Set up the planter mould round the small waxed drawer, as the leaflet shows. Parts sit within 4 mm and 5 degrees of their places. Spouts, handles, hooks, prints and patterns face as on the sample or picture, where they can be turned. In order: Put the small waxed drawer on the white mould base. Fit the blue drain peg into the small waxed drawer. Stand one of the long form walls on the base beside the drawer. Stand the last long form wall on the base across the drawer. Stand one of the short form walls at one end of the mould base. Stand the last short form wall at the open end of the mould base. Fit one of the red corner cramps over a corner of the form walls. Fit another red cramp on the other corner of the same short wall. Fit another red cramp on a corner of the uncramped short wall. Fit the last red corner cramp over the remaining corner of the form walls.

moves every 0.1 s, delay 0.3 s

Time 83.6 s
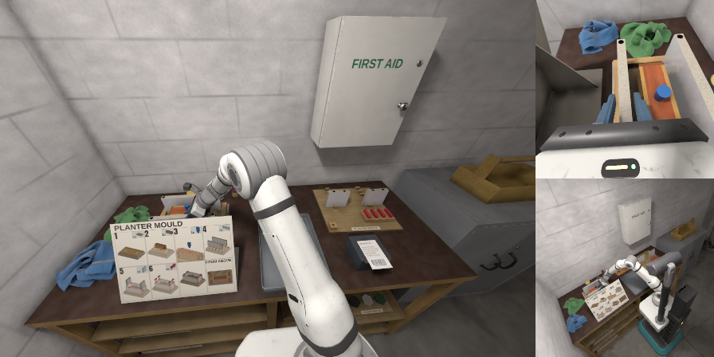C536 R410644379427568494491499600032e494546323 E495536

R542488511501500490500
R553497514501500487500
R559502516501500485500
R561503517501501485500
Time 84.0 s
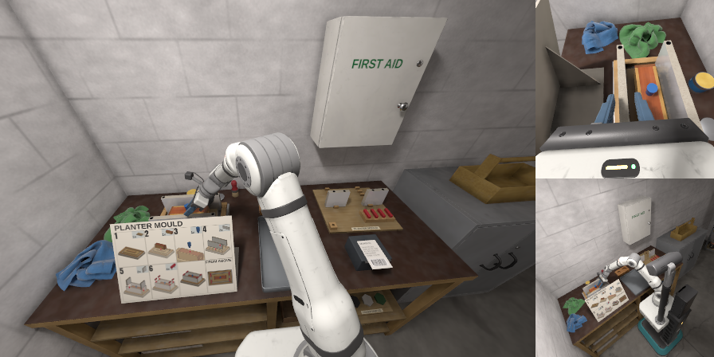C536 R420635382433574494491499600035e500541319 E495536

R561503516501501485500
R561503516501500485500
R561503517501500485500
R562503517501500485500
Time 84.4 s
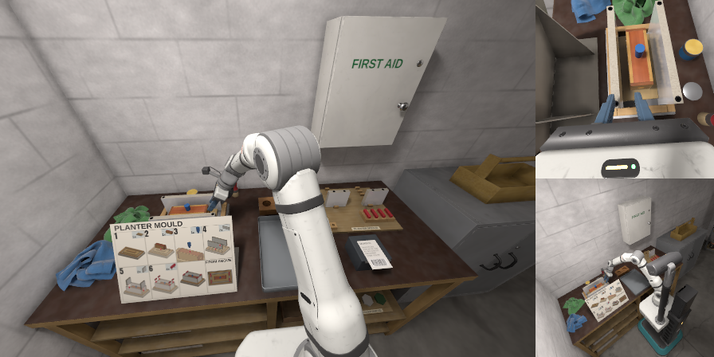C536 R444636388449586496492499600035e508538319 E495536

R562503517501500484500
R562503516501500484500
R561503517501501484500
R562502517501501485500
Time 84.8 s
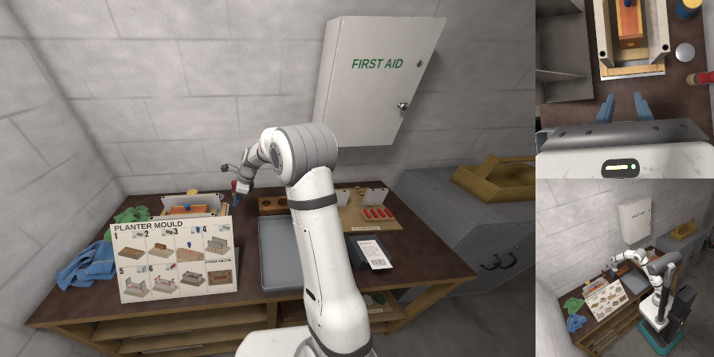C536 R469637395468595497492500600035e514537320 E495536

R562502517502500485500
R562502516501500485500
R561502516501500485500
R561502517501500485500
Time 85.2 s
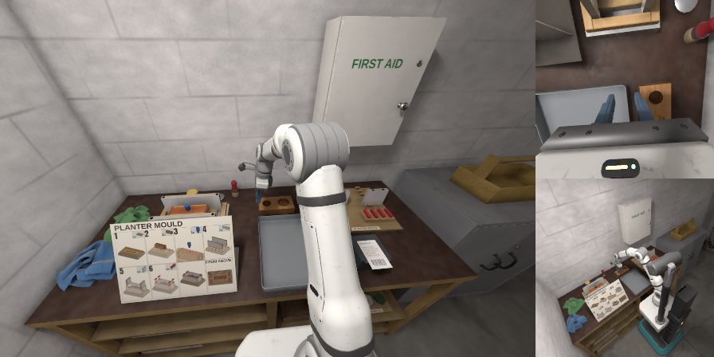C536 R494638402488599499492500600035e520537322 E495536

R562502516501500484500
R562501516501500484500
R562501517501500484500
R562501517501500485500
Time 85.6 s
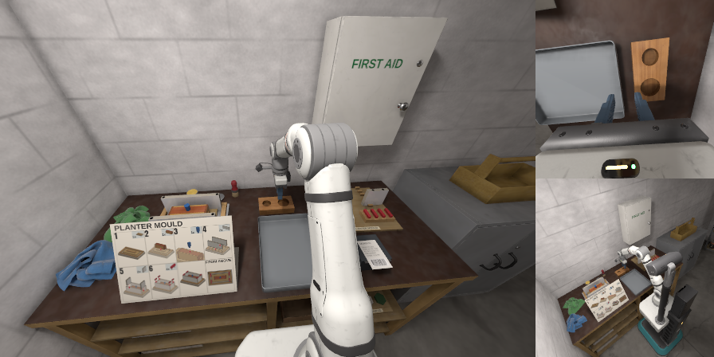C536 R519638408508600501493500600035e525539325 E495536

R562500517501501485500
R561500516501501485500
R561500517501500485500
R561501516501500485500
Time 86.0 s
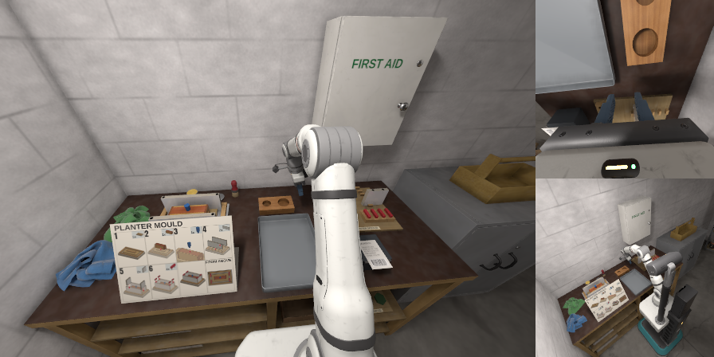C536 R544638415529596502493500600035e530542330 E495536

R557500515501500485500
R550500513501500487500
R537500511501500490500
R524500507500500494500
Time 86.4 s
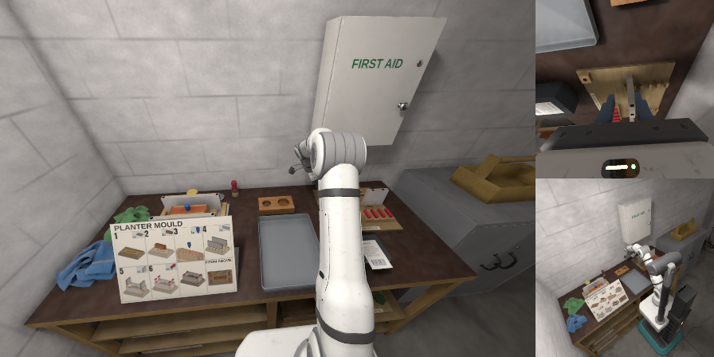C536 R568638421547588502494500600035e536547336 E495536

R511500503500499497500
hold
hold
hold
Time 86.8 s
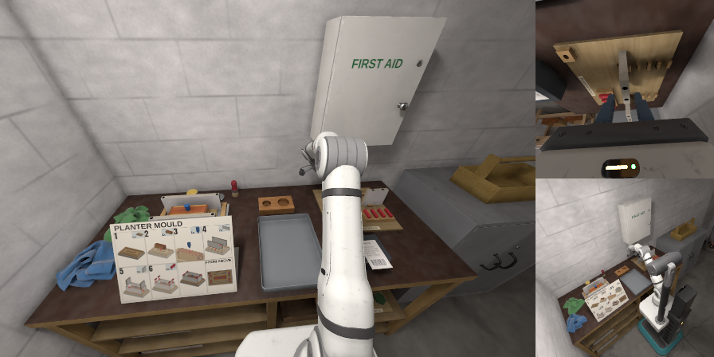C536 R579638424556583503494501600035e539550338 E495536

hold
R500500500
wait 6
R506504500
R513509501
R523517501
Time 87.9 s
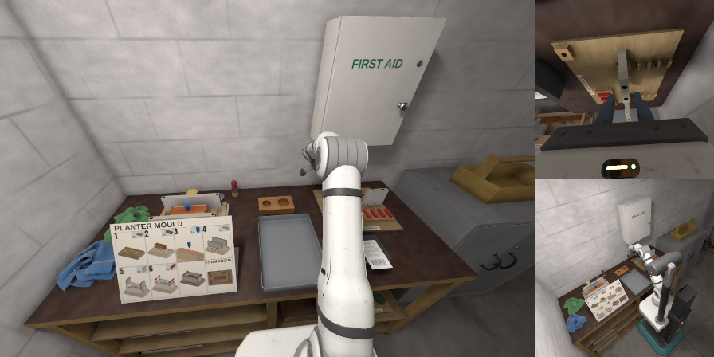C536 R579638424556583503494500600035e539550338 E495536

R527522502
R523524501
R516522501
R509517500
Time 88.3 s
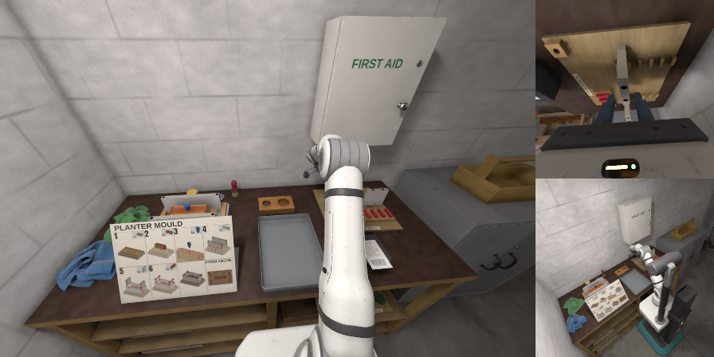C536 R587644425556583503494501600035e543553341 E495536

R505511500
hold
hold
R499500500
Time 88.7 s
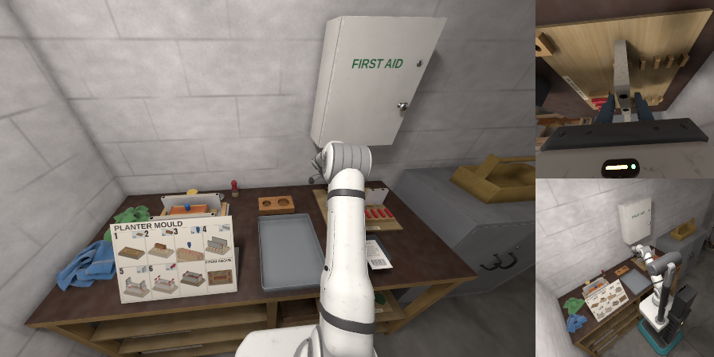C536 R591652425556583503494501600035e546557343 E495536

R500500500500500500465
hold
hold
hold
hold
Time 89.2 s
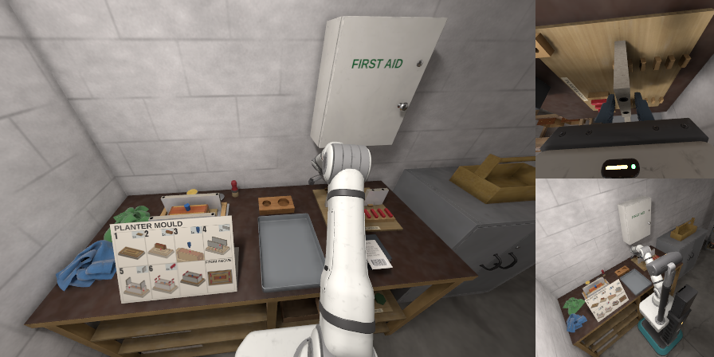C536 R591652425556583503493501600034e546557344 E495536

hold
hold
hold
R500494500
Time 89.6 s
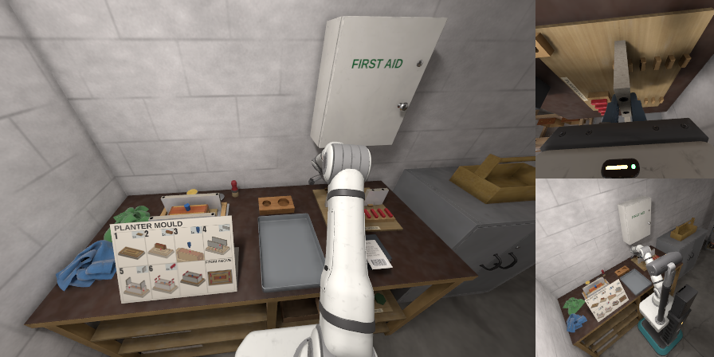C536 R591652425556583503494501600019e546557344 E495536

R499487500
R494478499501499500500
R486472497500497500500
R473470496500494499500
R462473494500492499500
R451478494500490500500
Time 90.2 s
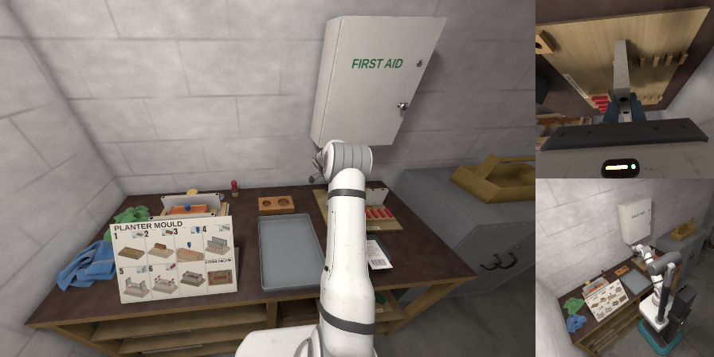C536 R590646425556583504493500600019e544553340 E495536

R446481493500488501500
R443483492500487500500
R442483492500487500500
R442483492500488500500
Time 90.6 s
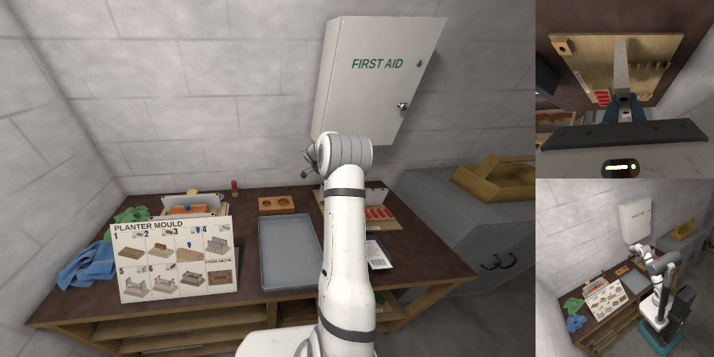C536 R571635422555583512478500598019e535544333 E495536

R443483493500488501500
R443483492500488500500
R443483492499488500500
R442483492499487500500
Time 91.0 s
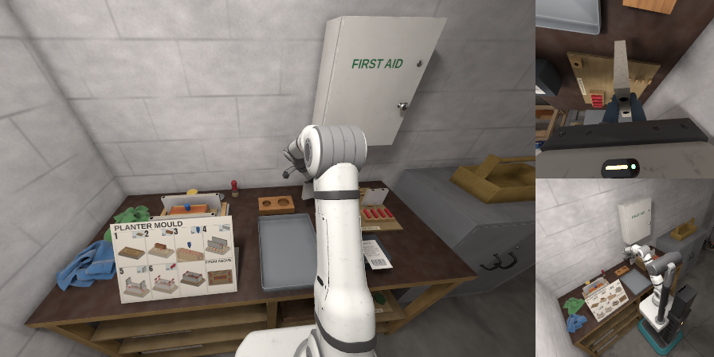C536 R551629419553583521463500593019e526538324 E495536

R442483492500487501500
R443483491500487500500
R443484492500488500500
R442488492500488500500
